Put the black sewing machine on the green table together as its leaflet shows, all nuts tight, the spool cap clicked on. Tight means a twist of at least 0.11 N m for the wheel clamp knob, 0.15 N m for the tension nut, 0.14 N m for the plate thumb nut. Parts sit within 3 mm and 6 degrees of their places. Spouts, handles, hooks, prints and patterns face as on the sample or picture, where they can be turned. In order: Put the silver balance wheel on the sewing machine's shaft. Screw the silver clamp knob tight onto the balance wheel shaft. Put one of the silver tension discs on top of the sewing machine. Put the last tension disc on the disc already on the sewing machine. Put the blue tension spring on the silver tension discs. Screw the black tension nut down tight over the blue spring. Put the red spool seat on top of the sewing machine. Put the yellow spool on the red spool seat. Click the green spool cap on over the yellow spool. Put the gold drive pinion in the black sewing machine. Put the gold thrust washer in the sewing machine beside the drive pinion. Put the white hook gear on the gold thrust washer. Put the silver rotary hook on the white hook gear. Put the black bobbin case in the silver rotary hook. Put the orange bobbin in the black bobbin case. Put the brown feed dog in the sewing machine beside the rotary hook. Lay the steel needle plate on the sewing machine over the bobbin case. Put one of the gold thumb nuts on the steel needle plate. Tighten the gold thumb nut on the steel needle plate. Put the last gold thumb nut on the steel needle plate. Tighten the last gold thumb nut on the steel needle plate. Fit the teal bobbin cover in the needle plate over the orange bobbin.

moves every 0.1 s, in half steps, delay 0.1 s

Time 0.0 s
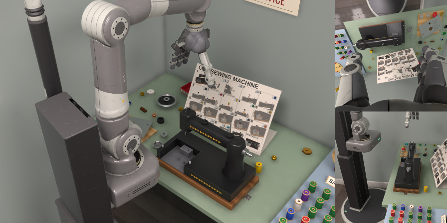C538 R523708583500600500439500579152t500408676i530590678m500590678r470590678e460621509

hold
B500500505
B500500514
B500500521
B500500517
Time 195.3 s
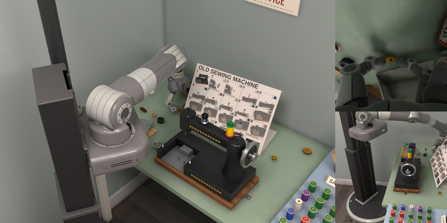C538 R513824677509597479588502547023t500476658i530625657m500522660r470624657e501709605

Rt500504500m500495500
Rt500498500m500499500
Rt500500499i500498501m500497498r500498502
Ri500495504m500496497r500493506
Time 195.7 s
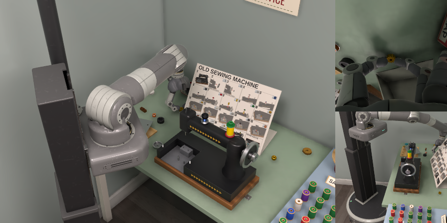C538 R513823677509597479588502547016t500479658i530625657m500518660r470624657e501709605

Rt500502498i500493506m500496498
Rt500502499i500492506m500497499r500493505
Ri500492506r500493505
Ri500492506r500493505
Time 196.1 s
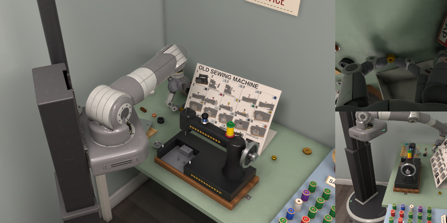C538 R513823677509597480588501547015t500479658i530619662m500517659r470616664e501709605

R498498498i500492506r500492505
R498482498
R496462497498498502500t500503499i500492505r500495503
R485446496496498497500i500494504
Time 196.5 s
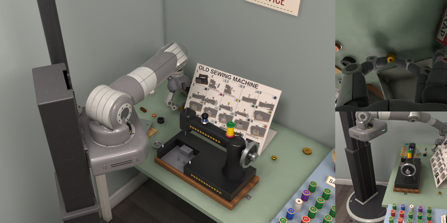C538 R512821677510597480588501547015t500479658i530612667m500517659r470608669e502707604

R467438489497498491500i500495503
R443442479497496491500
R424450468497492493500e501434494
R415460458499492496500
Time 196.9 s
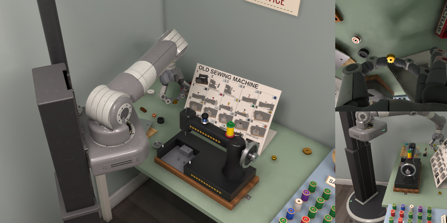C538 R503808673515596479587497550015t500479658i530606670m500517660r470606671e502693604

R417464451501492496500
R429466438500494498500
R447468425500496500500
R483474414e537446457
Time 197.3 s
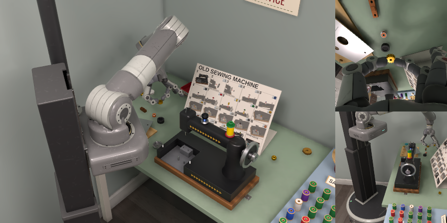C538 R486800661520596481584494554015t500479658i530606671m500517660r470606671e503678601

R515480407499502504500e553456446
R537488407499506506500e558462438
R548492410499506506500e557466434
R558498416499506508500e555474432
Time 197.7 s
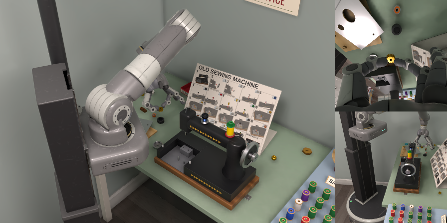C538 R490796641517597481585495553015t500479658i530606671m500517660r470606671e512666590

R563502421499506508500e553480431
R564502425497506506500e547484434
R561502433497506506500e540488439
R554504442e533490444
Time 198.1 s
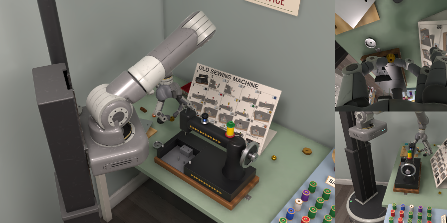C538 R503797623512597480587500549015t500479658i530606671m500517660r470606671e524661575

R542504452499504504500e523492455
R522502473e512496476
hold
R500498500498500500500
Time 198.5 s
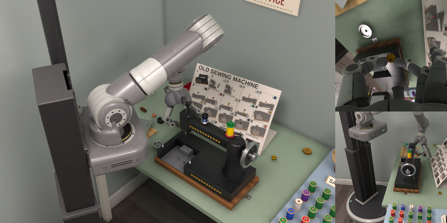C538 R510797615509598480588502547015t500479658i530606671m500517660r470606671e529659565

hold
R500500500
B499500501
B491500507
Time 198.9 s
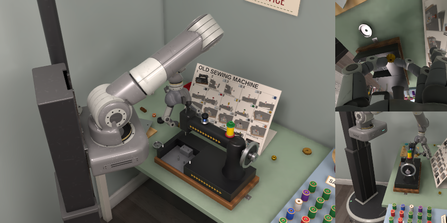C538 R510797615509597479588502547015t500479658i530606671m500517660r470606671e529659565

B476500517
B461499528
R492496499 B452498535
B451498535
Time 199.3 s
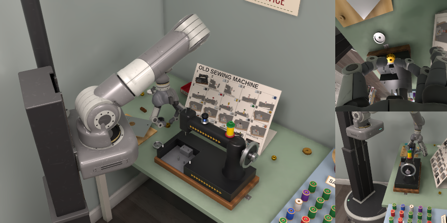C538 R492797615510597479585503553015t500479658i530606671m500517660r470606671e518659566

B457499529
B469499520
B485500511
B497500509
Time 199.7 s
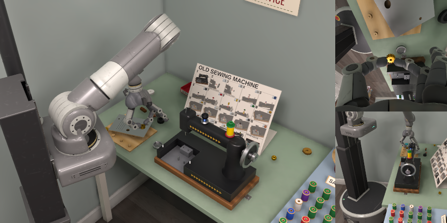C538 R468797613512597481580502560015t500479658i530606671m500517660r470606671e495659567

B501500520
B501500537
R494498501 B500500552
B500500562
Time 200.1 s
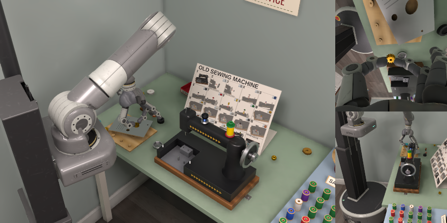C538 R459797617513597482575502566015t500479658i530606671m500517660r470606671e491659571

B500500566
B500500565
B500500559
B500500549
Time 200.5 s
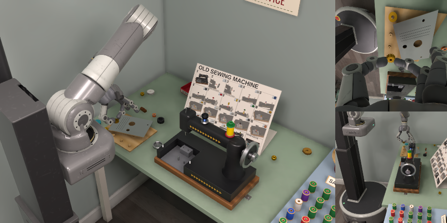C538 R436797625517597484561502579015t500479658i530606671m500517660r470606671e476659586

B500500536
B500500519
hold
R504500499
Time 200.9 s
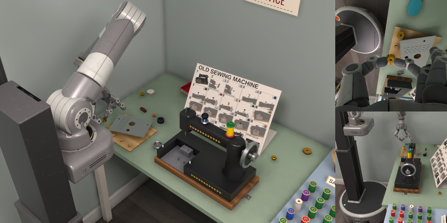C538 R424797626518597486553502585015t500479658i530606671m500517660r470606671e466659592

hold
hold
hold
R514500490500488500500
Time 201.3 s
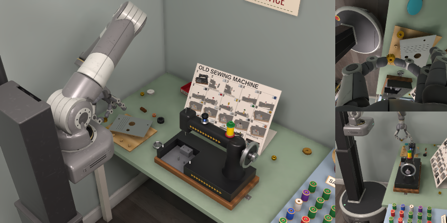C538 R425797626518597486553502585015t500479658i530606671m500517660r470606671e466659592

R527498480502476502500
R537498473502470502500
R541498470500466502500
R541498468500464502500
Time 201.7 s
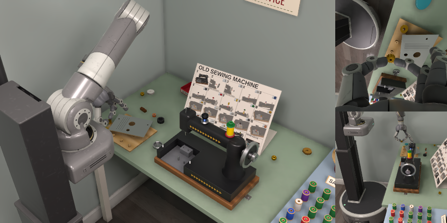C538 R431797622519598490536502593015t500479658i530606671m500517660r470606671e469656589

R541498468500462502500
R543498468500462502500e523480467
R543498468500464502500e523482467
R543498468500464502500e521480467
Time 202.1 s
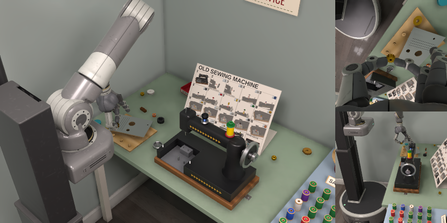C538 R441797615520598496508503600015t500479658i530606671m500517660r470606671e474651582

R541500468498464502500e517480468
R543500468498464500500e515480468
R543500468500464500500
R543498468500464502500
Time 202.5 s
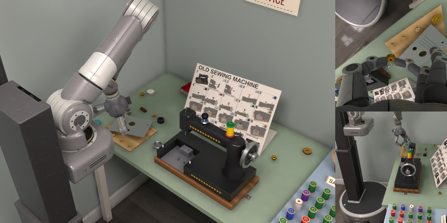C538 R451797608519598501479503598015t500479658i530606671m500517660r470606671e478646574

R545500469498464502500
R545500469498464502500
R545500469498464502500
R546500467498464500500
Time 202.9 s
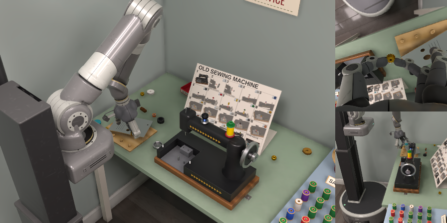C538 R460797601517598505452504588015t500479658i530606671m500517660r470606671e481642566

R546500467500464500500
R546498467498464502500
R545498469498464500500
R545500469498464500500
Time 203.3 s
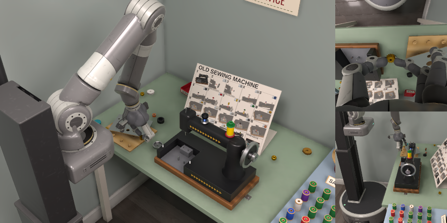C538 R471797594514599508429504570015t500479658i530606671m500517660r470606671e483637558

R546500467498464500500
R546500467498464500500
R544500466498464498500
R544502466500464498500
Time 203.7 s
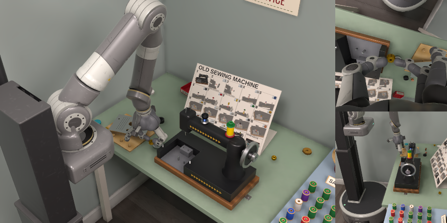C538 R481797586512599511412505547015t500479658i530606671m500517660r470606671e484634552

R542506466500464498500
R544510466503464496500
R541514468503466494500
R539516470503466494500
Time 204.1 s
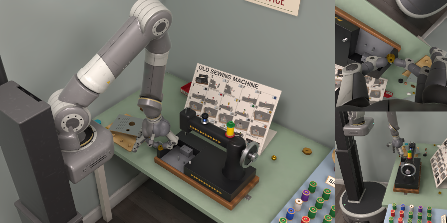C538 R490799579510598515402507520015t500479658i530606671m500517660r470606671e488635544

R539520474505464497500e542526442
R538522478505464497500e545532434
R540522480505464497500e540532437
R537522484505464497500e533530446
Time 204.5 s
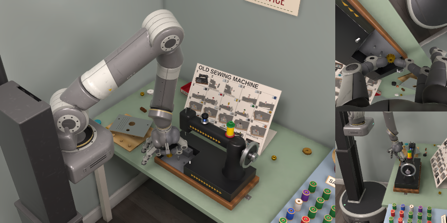C538 R499803573508598520401510493015t500479658i530606671m500517660r470606671e497640532

R536522487505464497500e527528456
R535518493505466497500e519524471
R535516497505466497500e515518484
R528514500502470498500e510514498
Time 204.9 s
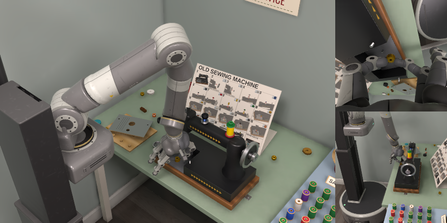C538 R507808571504597525407512466015t500479658i530606671m500517660r470606671e503646523

R524510504502474498500e505510505
R519506505502478498500e502506510
R515504506500484498500
R511502506500488500500
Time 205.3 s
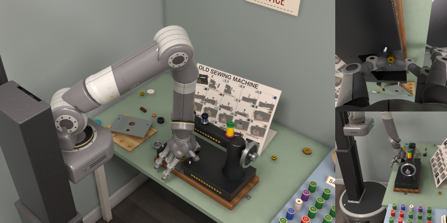C538 R512810572500596527416514448015t500479658i530606671m500517660r470606671e504649524

R507502505500492500500
R504500503
hold
hold
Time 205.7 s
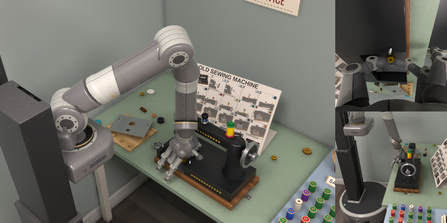C538 R513810573499596526418514444015t500479658i530606671m500517660r470606671e504649526

R500500500500498500500
hold
hold
hold
R500502500
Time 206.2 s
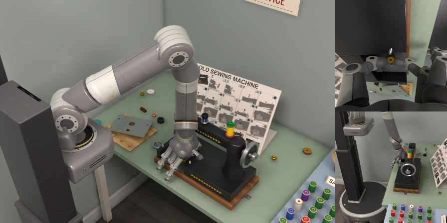C538 R513810573498596526419514444015t500479658i530606671m500517660r470606671e504649526

R500504500
R500508502
R499508506
R497508506
